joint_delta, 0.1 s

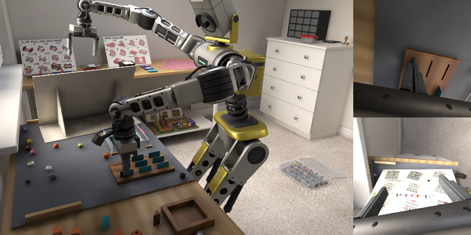R joints 125 29 -125 46 -59 92 74, 586 -318 317, 15 0 -99, -88 -45 -13, 110. L joints 104 55 -122 97 96 -69 49, 456 301 43, 0 0 -100, 18 -98 0, 1. Torso joints 362. Base. Camera 501 1127 551, -23 -90 -37, -97 24 1

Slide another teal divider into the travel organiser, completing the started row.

L500500500500500500500499
